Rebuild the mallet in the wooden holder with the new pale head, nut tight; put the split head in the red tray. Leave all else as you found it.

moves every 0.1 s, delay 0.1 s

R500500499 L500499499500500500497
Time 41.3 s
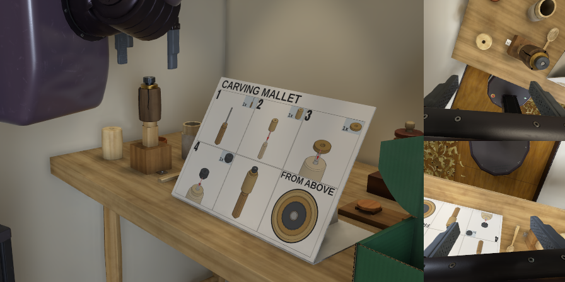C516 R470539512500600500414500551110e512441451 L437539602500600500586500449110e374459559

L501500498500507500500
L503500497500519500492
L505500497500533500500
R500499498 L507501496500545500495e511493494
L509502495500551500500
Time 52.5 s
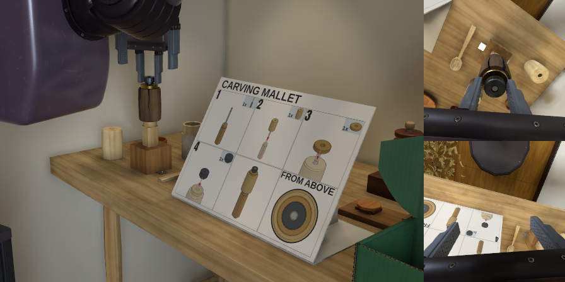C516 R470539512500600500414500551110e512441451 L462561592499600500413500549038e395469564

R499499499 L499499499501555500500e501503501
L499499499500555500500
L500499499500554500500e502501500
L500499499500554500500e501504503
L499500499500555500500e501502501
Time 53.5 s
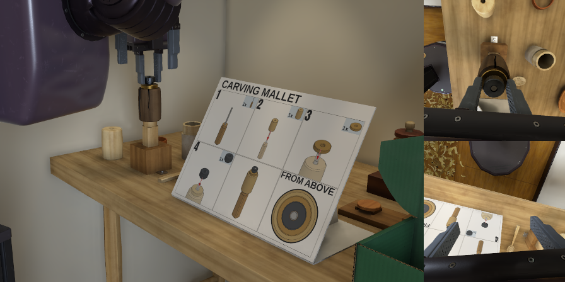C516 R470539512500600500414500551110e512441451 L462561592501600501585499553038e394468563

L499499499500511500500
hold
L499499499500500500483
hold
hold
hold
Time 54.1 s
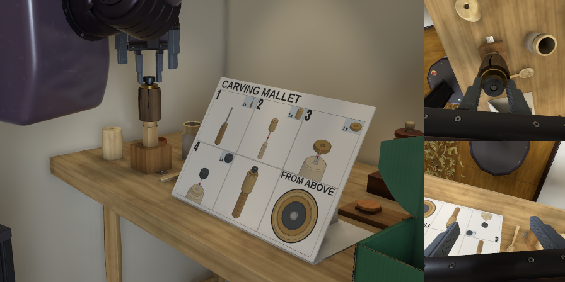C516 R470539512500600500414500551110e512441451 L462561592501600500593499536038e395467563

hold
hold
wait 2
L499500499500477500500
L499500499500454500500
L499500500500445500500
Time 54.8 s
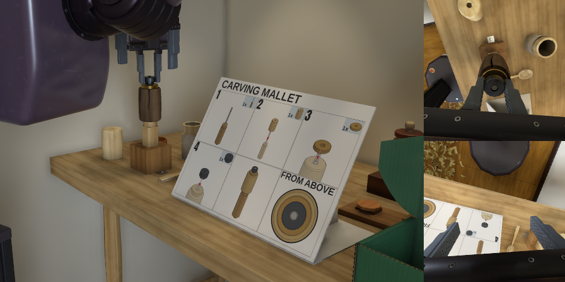C516 R470539512500600500414500551110e512441451 L462561592500600501587499548030e395468563

L499499499500445500500
L499499499500445500500
L499499499500445500500e502506502
L499499499500446500500e503502500
L500500498500446500500e503501499
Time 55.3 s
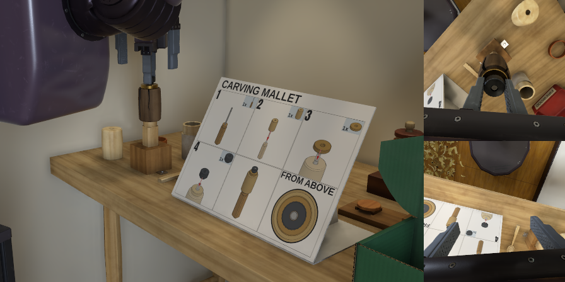C516 R470539512500600500414500551110e512441451 L462561592500600501502499600030e394473566

L500499498500445500500e504500499
L500499498500445500500e503501500
L499499499500445499500e503500500
L499499499500446499500e502501500
L500499498500446500500e503502500
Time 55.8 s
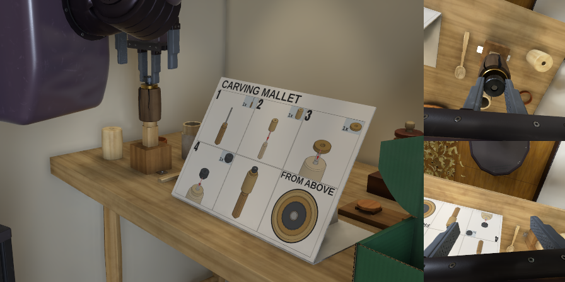C516 R470539512500600500414500551110e512441451 L462561592499600500415499553030e394473566

L500499498500445500500e503502500
L500499498500445500500e502502500
L500499498500445499500e502501500
L500499498500445499500e501503501
L500500499500446500500e502503501
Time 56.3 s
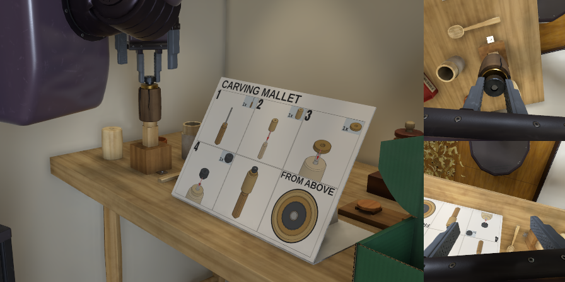C516 R470539512500600500414500551110e512441451 L462561592499600500412499453030e394473566

L500500499500445500500e502502501
L500500499500445500500e501501500
L500500499500445500500e501500499
L500500499500445500500e501503501
L500500499500445500500e500503501
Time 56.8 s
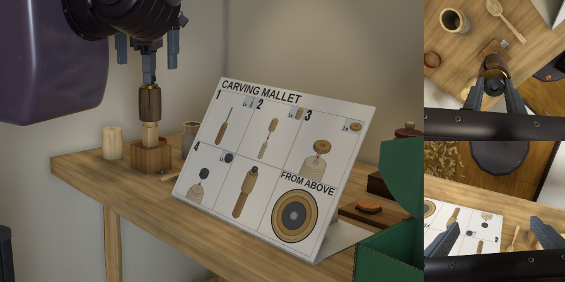C516 R470539512500600500414500551110e512441451 L462560592500600499496499400030e394473566

L500500499500445499500e500502501
L500500499500446500500e501501500
L500500499500449500510e501503501
L500500499500468500508
L500500499500489499500
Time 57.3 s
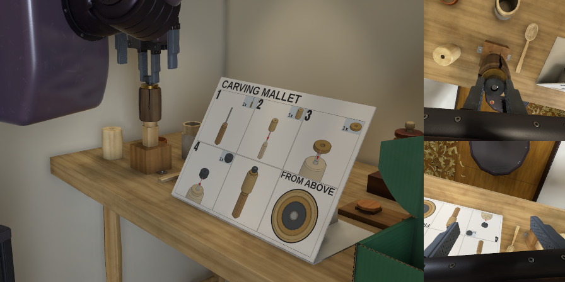C516 R470539512500600500414500551110e512441451 L462560592500600500586500449030e393474567

hold
L499499499
hold
hold
hold
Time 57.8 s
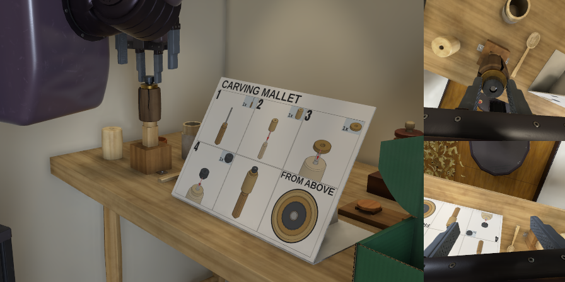C516 R470539512500600500414500551110e512441451 L462560592501600500588499452038e393474567

hold
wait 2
L499499499500523500500
L499499499500546500500e507491494
L499499498500554500500
L499499498501555500500
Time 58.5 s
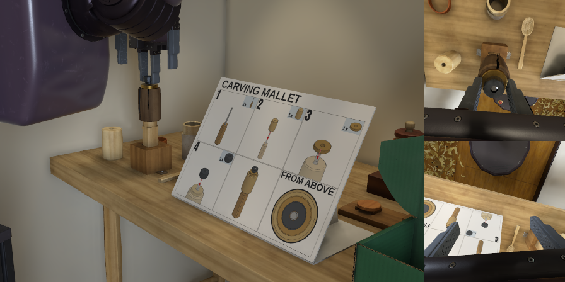C516 R470539512500600500414500551110e512441451 L462560592501600499559499419038e393472566

L499500499501555500500
L499500499500555500500
L499499499500554500500e505500499
L499499499500554500500
L499500500500555500500e504501500
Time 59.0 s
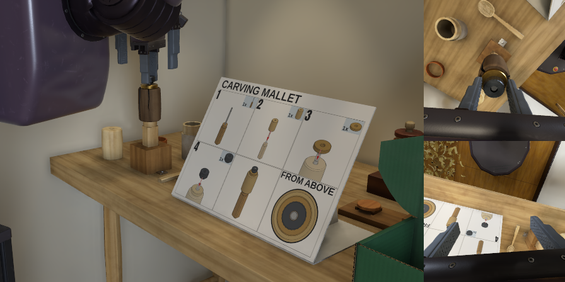C516 R470539512500600500414500551110e512441451 L462560592500600499460499408038e395468563

L499499499500555500500e503504501
L499499499500554500500
L499499499500555500500e503500499
L499499499501555500500e502503502
L499500499500555500500
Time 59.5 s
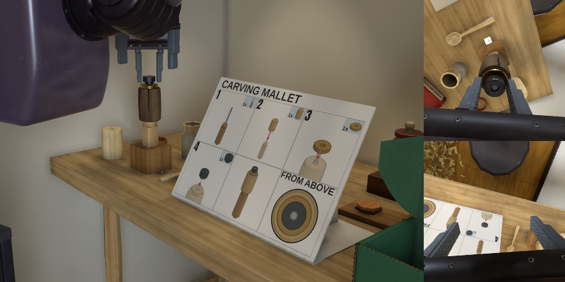C516 R470539512500600500414500551110e512441451 L462560592499600499401499489038e395468563

L499500499500555500500e502501500
L500499499500554499500e500504502
L499499499500554500500e501502501
L499499499500555500500e502501500
L499499499500555500500e501502501
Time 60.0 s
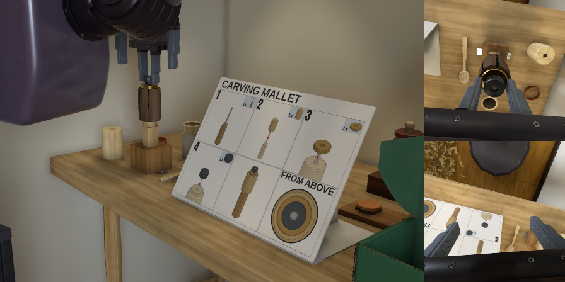C516 R470539512500600500414500551110e512441451 L462560592499600500449499586038e395468563

L499500499500554500500
L499500499500555500500e502501500
L500499499500555500500e500506503
L500499500500554499500e500505503
L499499499500554500500e501500500
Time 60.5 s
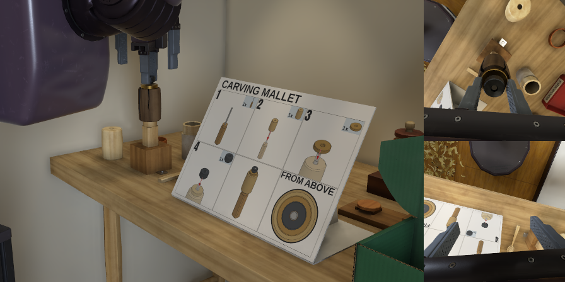C516 R470539512500600500414500551110e512441451 L462560592500600501539499592038e395468563

L499499499500555500500
L500499498500551500500
L499499498500532500500
L499499499500511500500
hold
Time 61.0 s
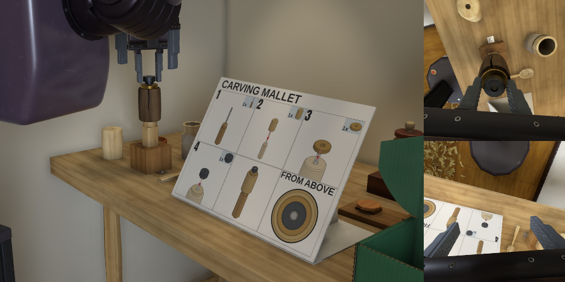C516 R470539512500600500414500551110e512441451 L462560592500600500593500536038e395465562

L499500500500500500482
L499500499
hold
hold
hold
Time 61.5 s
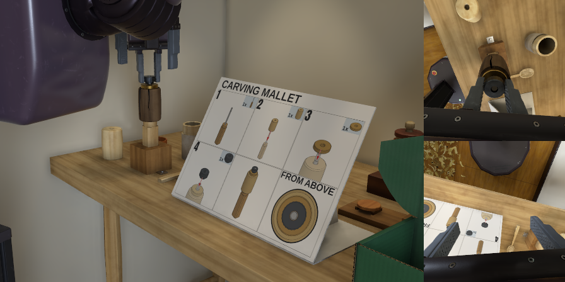C516 R470539512500600500414500551110e512441451 L462561592500600500593500536030e395466562

hold
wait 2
L499499499500477500500
L499499499500453500500
L499499499500445500500
L499499499500446500500
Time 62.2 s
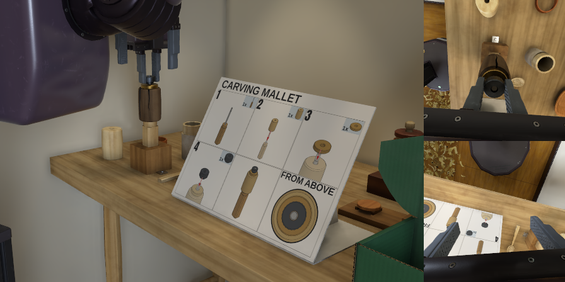C516 R470539512500600500414500551110e512441451 L462561592500600500568500573030e394468563

L499499499500446500500
L499499499500445500500
L500499499500445500500e503505501
L500499499500445500500e504500498
L500499499500445500500e504500499
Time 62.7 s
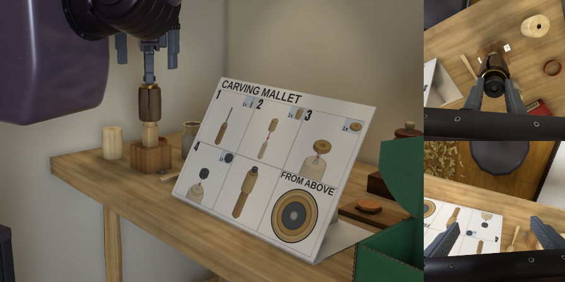C516 R470539512500600500414500551110e512441451 L462560592500600500472500596030e393473566

L499499499500446500500e504499499
L499499499500446500500
L499499499500445500500e503501500
L499499499500445500500e503499499
L499499499501445500500e503500499
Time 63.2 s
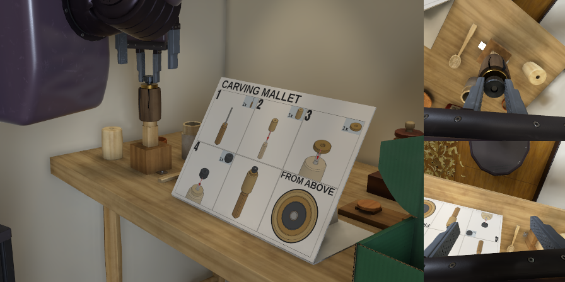C516 R470539512500600500414500551110e512441451 L462560592499600499403499524030e394473566

L499499499501445500500e503500499
L499499499500445500500e503502500
L499499499500445500500e502502501
L499499499500446500500e502503501
L499499499500445500500e502501500
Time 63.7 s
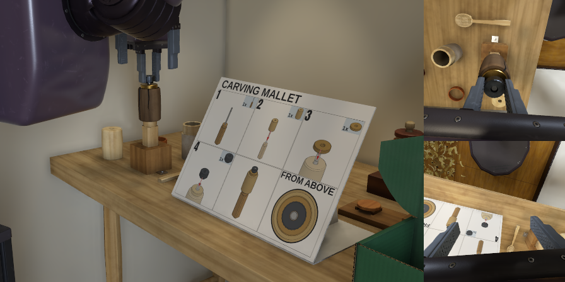C516 R470539512500600500414500551110e512441451 L462560592500600499430499429030e394473566

L499499499500445500500e502501500
L500499499500446500500e502501500
L500499499500445500500e502501500
L499499499500445500500e501502501
L499499499500446500500e501502501
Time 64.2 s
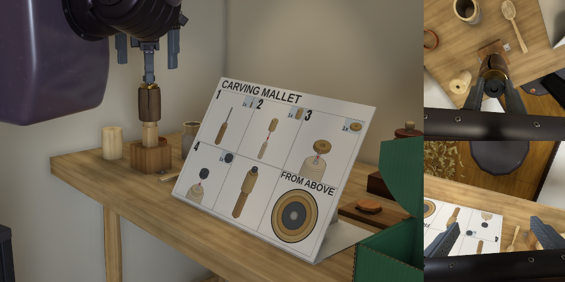C516 R470539512500600500414500551110e512441451 L462560592500600499526499404030e393473566

L499499499500445500500e501503501
L499499499501449500510
L499499499501468500508
L499499499500489500500
hold
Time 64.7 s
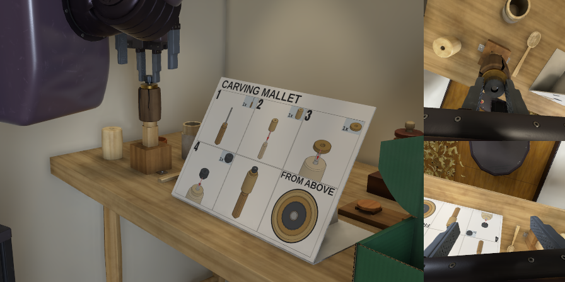C516 R470539512500600500414500551110e512441451 L462560592501600500588500452039e392475568

hold
hold
hold
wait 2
L499499499500523500500e504495497
L499499498500546500500
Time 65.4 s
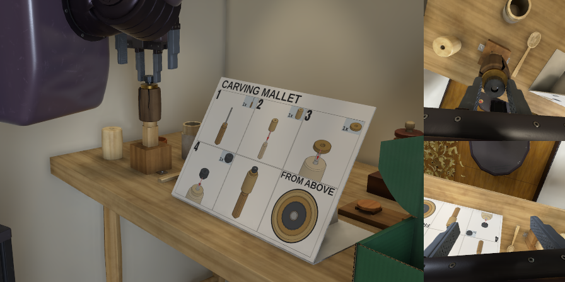C516 R470539512500600500414500551110e512441451 L462560592500600500588500452038e392475568

L500499498500554500500e506489493
L500500499500554500500
L499499499500555500500
L499499499500555500500
L499499499500555500500e504496496
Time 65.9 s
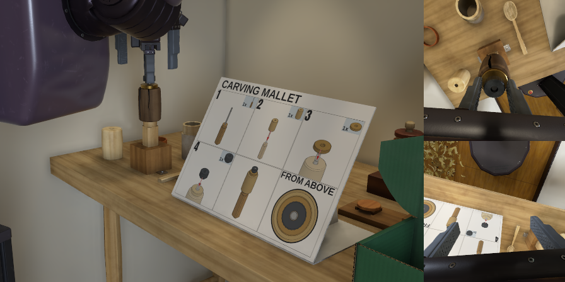C516 R470539512500600500414500551110e512441451 L462560592500600499510499401038e394470564

L499499499500554500500e503500499
L499500499500554500500e503502500
L499500499500555500500e503501500
L499499499500555500500e502501500
L499499499500555499500e502501500
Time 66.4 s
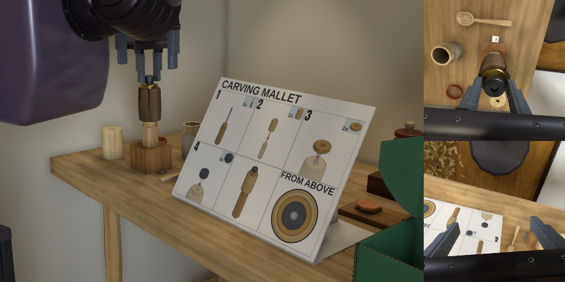C516 R470539512500600500414500551110e512441451 L462560592499600499414499450038e395468563

L499500499500554500500e502501500
L499499499500554500500e503502500
L500499499500555500500e503502500
L500499499500555500500e502501500
L500499499500554500500e501501500
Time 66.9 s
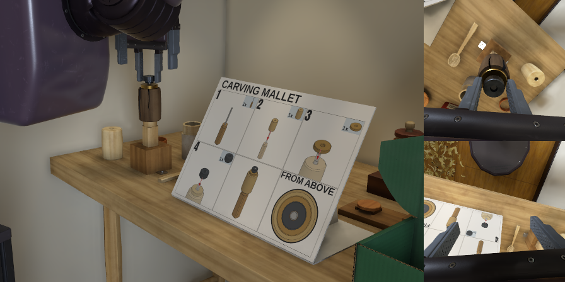C516 R470539512500600500414500551110e512441451 L462560592499600500408499540038e395468563

L499500499500554499500e501501500
L499500499500555499500e501501500
L499499499500555500500e501502501
L499499499500555500500e502502501
L499499499500554500500e502501500
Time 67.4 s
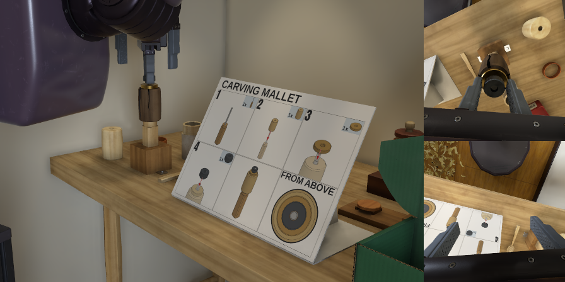C516 R470539512500600500414500551110e512441451 L462560592500600500488500599038e395468563

L500499499500554500500e502502500
L500499499500555500500e502502501
L499499499500555500500
L499500499500551500500e503495496
L499499499500532500500
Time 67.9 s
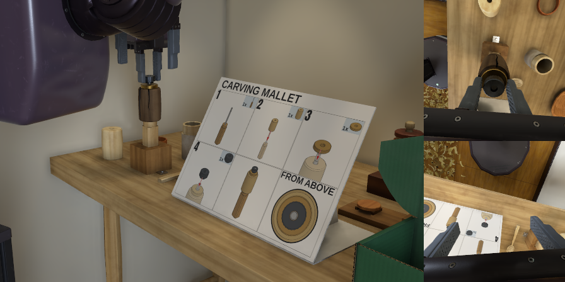C516 R470539512500600500414500551110e512441451 L462560592500600500579500561038e395467563

L500499499500511500500
hold
L499500499500500500482
hold
hold
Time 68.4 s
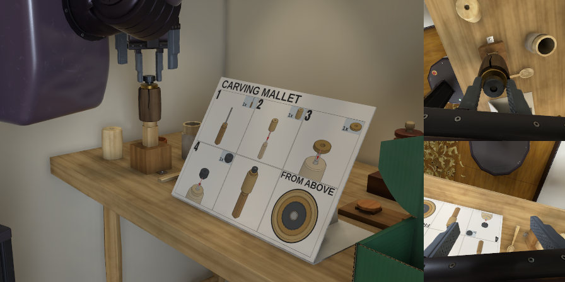C516 R470539512500600500414500551110e512441451 L462560592500600500593500536038e395466562

hold
hold
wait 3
L499499499500476500500
L499499499500453500500
L499499499500446500500
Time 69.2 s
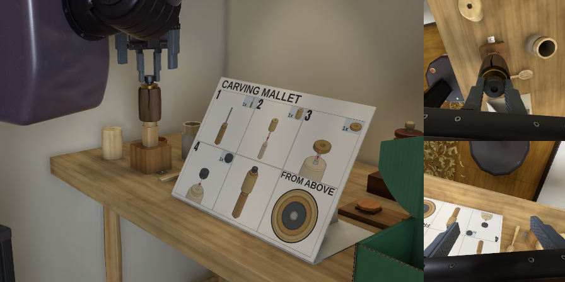C516 R470539512500600500414500551110e512441451 L462560592500600500587500549030e395467563

L500499499500446500500
L500499499501445500500
L499499499501445500500e501507503
L499499499500445500500e502503501
L500499499500446500500e504500499
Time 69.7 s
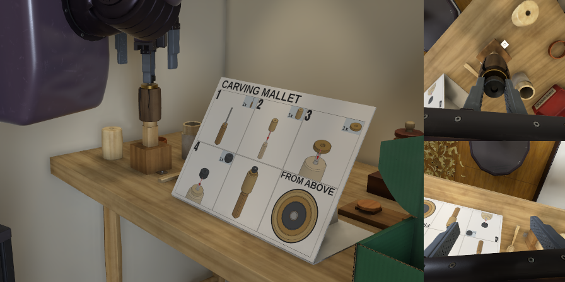C516 R470539512500600500414500551110e512441451 L462560592500600500492500600030e393473566

L500499499501446500500e504500499
L499499499501445500500e503500499
L499499499500445500500e503500499
L499499499500445500500e503502500
L499499499500445500500e504501500
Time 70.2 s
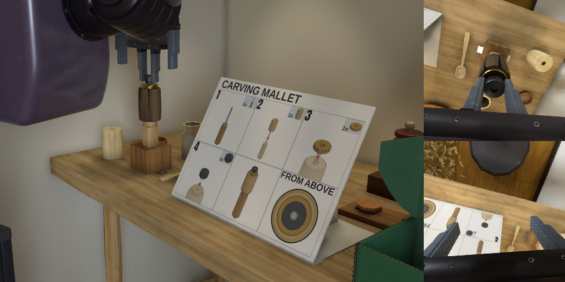C516 R470539512500600500414500551110e512441451 L462560592499600500410500544030e394473566

L499499499500445500500e503501500
L499499499500446500500e503501500
L499499499500445500500e503500499
L499499499500445500500e503501500
L499499499500446500500e503503501
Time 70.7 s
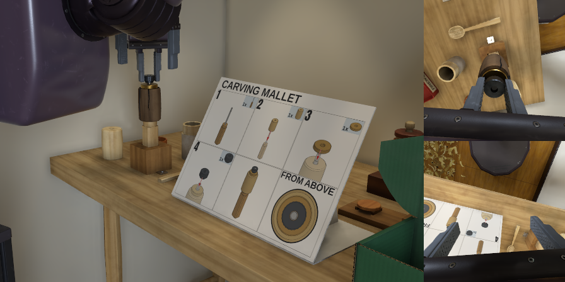C516 R470539512500600500414500551110e512441451 L462560592500600499412499453030e394473566

L499499499500445500500e502504502
L499499499500445500500e503501500
L499499499500445500500e503501500
L499499499500445500500e503501500
L499499499500445500500e503500500
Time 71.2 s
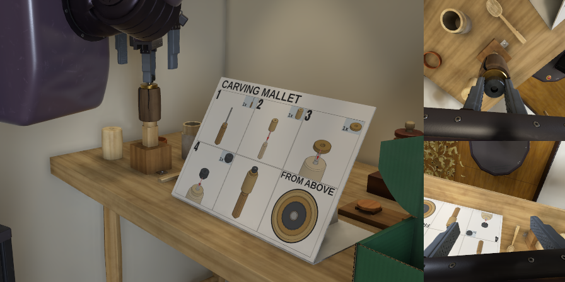C516 R470539512500600500414500551110e512441451 L462560592500600499495499400030e393473566

L499499499500445500500e502501500
L499499499500445500500e502502500
L499499499500449500510e502503501
L499499499500468500509
hold
